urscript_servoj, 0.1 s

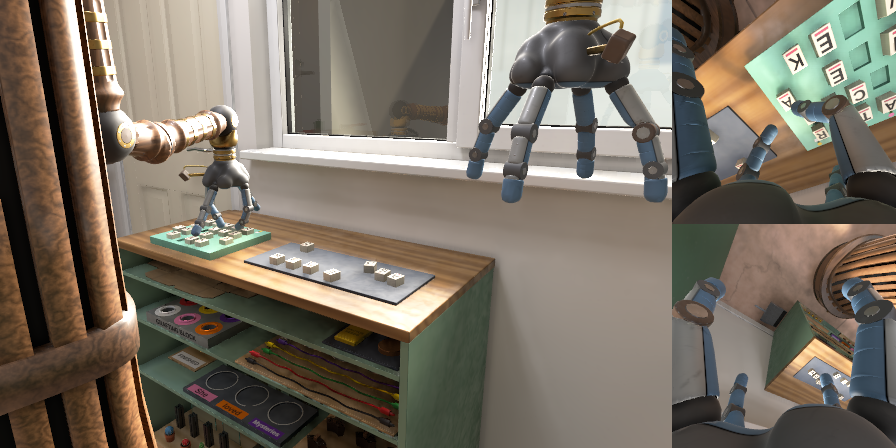R joints 87 87 -121 132 66 -70 -40, 415 -417 319, 0 0 -100, 0 100 0, 195, tips 0 -110 179, 109 0 179, 0 109 179, -109 0 179. L joints -10 -3 39 99 1 -96 -96, 459 470 82, 0 1 -100, -40 92 1, 36, tips 0 28 179, 143 0 160, 0 -28 179, -142 0 161. Torso joints 621. Base. Camera -180 -648 419, 66 70 -26, 73 -69 -1
servoj([1.5183, 1.5146, -2.1112, 2.2982, 1.1500, -1.2178, -0.6984]) # right
rq_move(0) # right
set_thumb([0.000, -0.110, 0.179]) # right
set_index([0.109, 0.000, 0.179]) # right
set_middle([0.000, 0.109, 0.179]) # right
set_ring([-0.109, 0.000, 0.179]) # right
servoj([-0.1728, -0.0488, 0.6862, 1.7199, 0.0255, -1.6742, -1.6684]) # left
rq_move(208) # left
set_thumb([0.000, 0.028, 0.179]) # left
set_index([0.143, 0.000, 0.160]) # left
set_middle([0.000, -0.028, 0.179]) # left
set_ring([-0.142, 0.000, 0.161]) # left
set_torso([0.621])
set_base([0.000, 0.000, 0.0000])

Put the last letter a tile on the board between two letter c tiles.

servoj([-0.2316, -0.0848, 0.5837, 1.7605, 0.0470, -1.6844, -1.3550]) # left
rq_move(207) # left
set_thumb([0.000, 0.029, 0.179]) # left
set_index([0.146, 0.000, 0.158]) # left
set_ring([-0.147, 0.000, 0.157]) # left
set_base([0.000, 0.000, 0.0003])
